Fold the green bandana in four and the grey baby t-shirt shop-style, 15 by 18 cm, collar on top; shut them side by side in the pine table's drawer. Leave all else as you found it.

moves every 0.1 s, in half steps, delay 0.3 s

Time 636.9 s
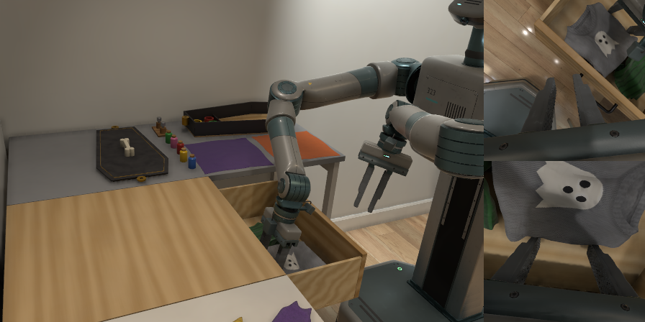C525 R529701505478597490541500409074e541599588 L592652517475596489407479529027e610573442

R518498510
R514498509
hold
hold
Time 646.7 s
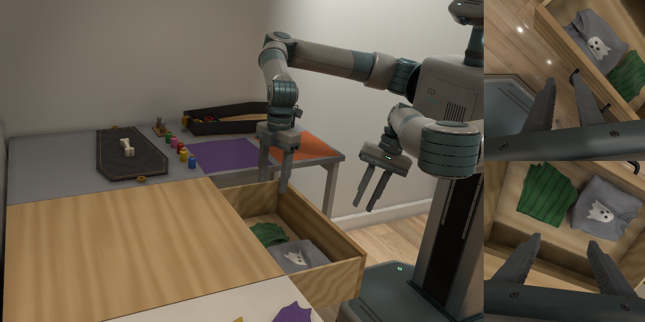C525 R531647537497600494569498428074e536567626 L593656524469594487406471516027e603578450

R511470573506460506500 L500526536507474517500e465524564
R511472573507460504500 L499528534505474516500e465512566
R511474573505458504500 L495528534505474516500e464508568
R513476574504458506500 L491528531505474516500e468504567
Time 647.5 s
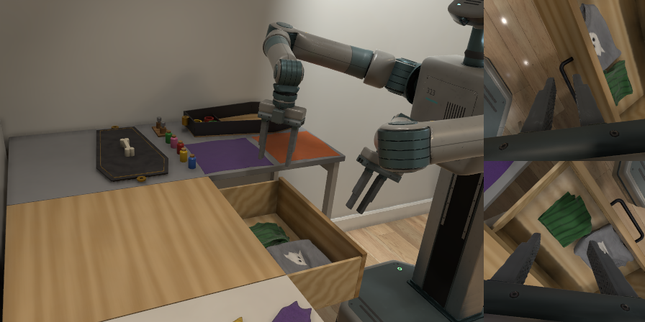C525 R533638562492600497595507468074e540563647 L591665536457588481412454486027e590585472

R515480573502458505500 L483534526504486512500e484506547
R517482574504458506500 L481536525504488512500e488524540
R517484574504458506500 L480538523504488512500e493540533
R517486574504458506500 L478540520504486512500e494544530
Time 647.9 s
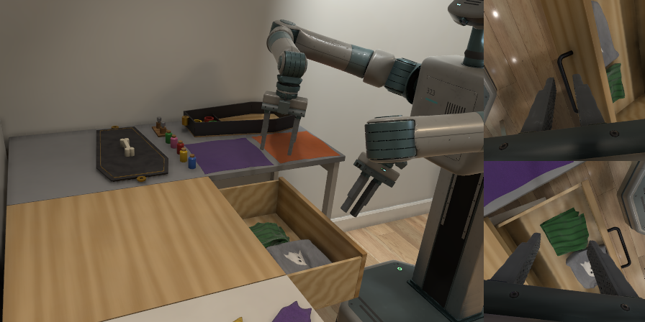C525 R535635573490599496599509488074e543562660 L588670539453586479417449478027e587585481

R516486571502460505500 L476538519504486512500
R516490563503466503500 L478534514504488512500
R515492549503474503500 L483526511503492510500
R509494530502484501500 L490516505
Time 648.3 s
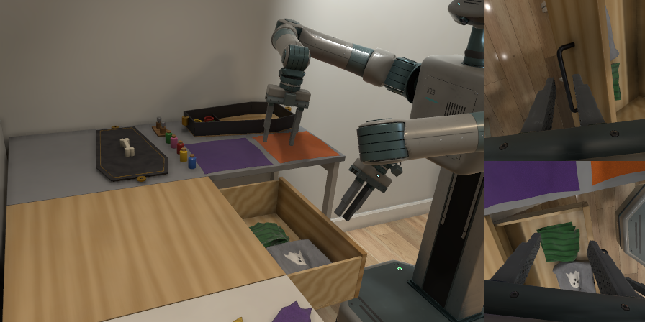C525 R537633584488599495599513511074e549563672 L584677543449583477422444471027e586592487

R506496515 L497508503501498503500
hold
hold
hold
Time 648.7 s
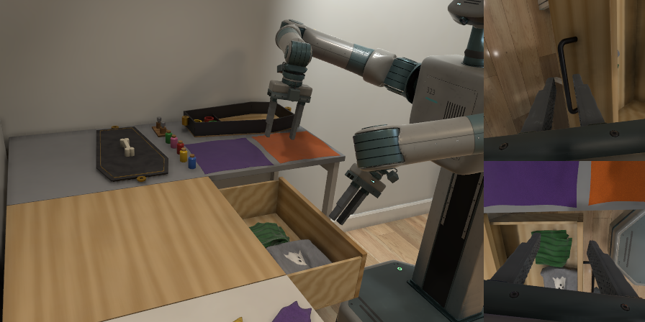C525 R539632591488599494596514523074e553565679 L582680544446581476426441467027e585595489

hold
hold
hold
R503498497
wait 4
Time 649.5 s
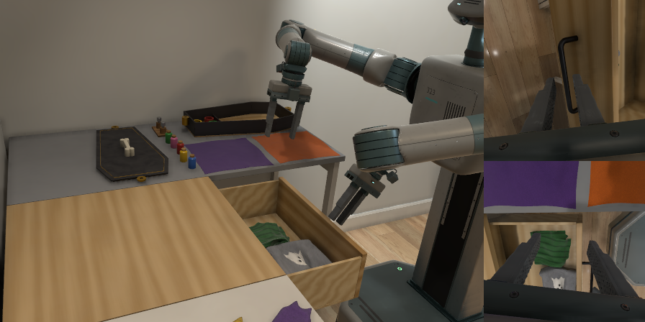C525 R539632591488599494596513523074e553565679 L582680545446581476426441467027e585596489

L497504497
L491510495
L486522491
L481528487
L477534486
L475536485
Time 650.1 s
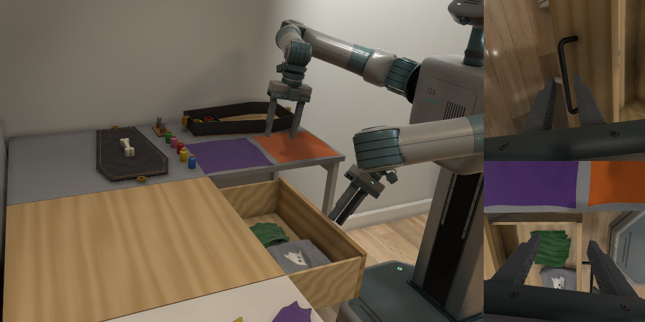C525 R539632591488599494596513523074e553565679 L581681544446581476426441467027e586596488

L480532489
L484524490
L491514495
hold
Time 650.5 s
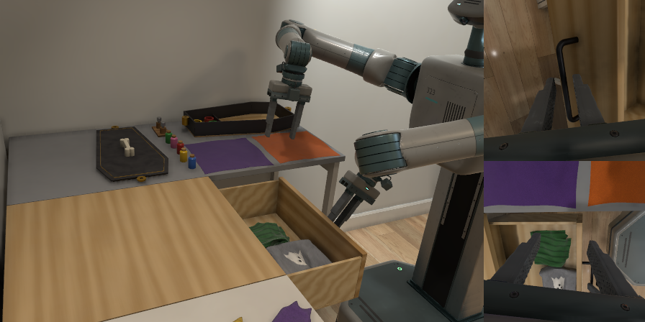C525 R539632591488599494596513523074e553565679 L577687542446581476426441467027e587599486

hold
hold
hold
L503498499500500500472
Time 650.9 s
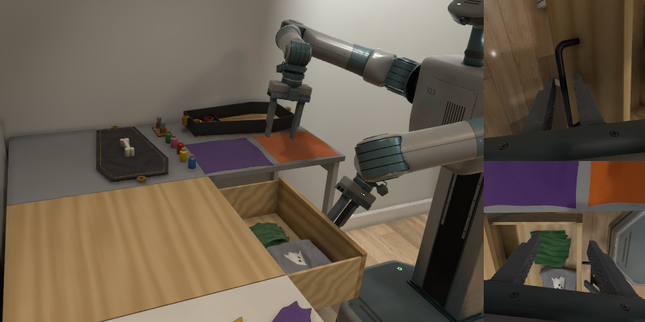C525 R539632591488599494596513523074e553565679 L576689541446581476426441467027e587599485

hold
hold
hold
hold
hold
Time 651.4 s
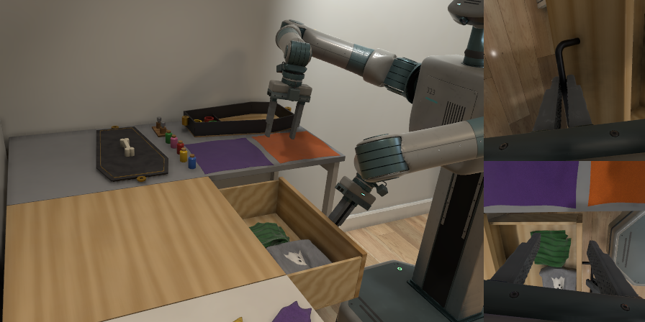C525 R539632591488599494596513523074e553565679 L576690541446581476426441467010e587600485

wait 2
L499498497
L493498496
L486498493
L475498487
L464498481
L457498479
L457498479
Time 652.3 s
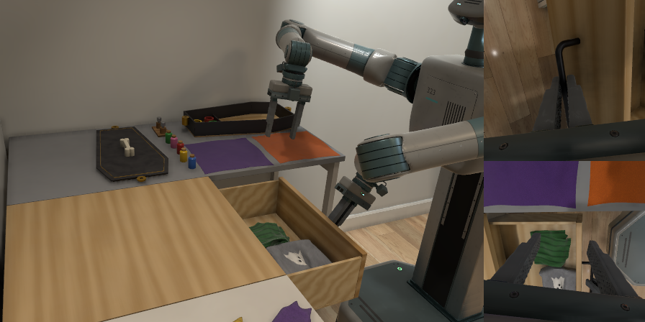C525 R539632591488599494596513523074e553565679 L575690541447582477426442467010e587599484

L457498479
L457498479
L457498479
L457498479
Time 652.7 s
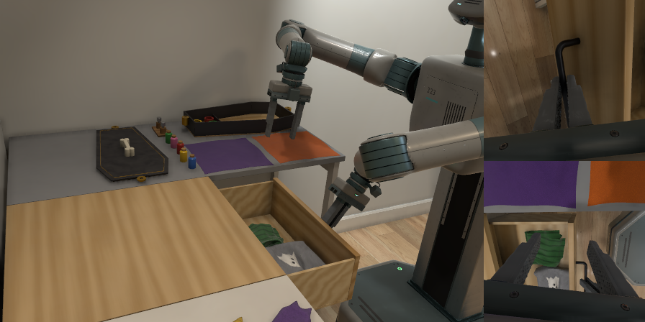C525 R539632591488599494596513523074e553565679 L569690539447582477425442467010e588597480

L457498479
L457498479
L457498479
L457498479
